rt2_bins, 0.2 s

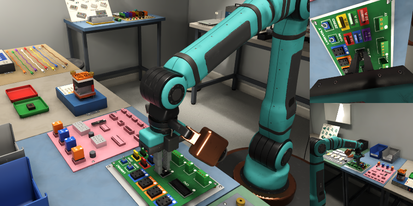R 617 199 29, 0 0 -100, -97 -26 0, 14. Camera 838 751 512, -31 -84 -45, -94 34 0

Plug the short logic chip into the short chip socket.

0 128 128 133 128 128 128 255
